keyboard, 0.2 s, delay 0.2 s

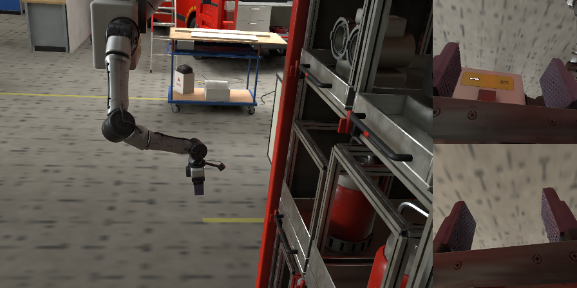R -14 908 1577, 11 99 0, 7 0 -100, 78. L -31 205 1972, 0 100 0, 7 0 -100, 94. Camera 1932, 3 41 91, 100 -7 0

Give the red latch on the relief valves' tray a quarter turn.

R> d23 r41 w2 i1 l8 x12
